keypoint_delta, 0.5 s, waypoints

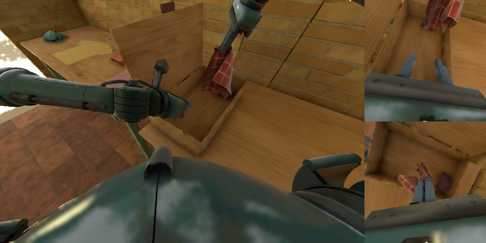R 140 174 453, -27 94 20, 6 -19 98, 3. L 4 286 311, 49 58 65, 80 1 -60, 44. Base. Head -8 52. Camera 492, 0 79 61, 100 0 0

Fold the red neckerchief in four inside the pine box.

R500500500501499504500501495 L526474536515500477522508485 B500500500
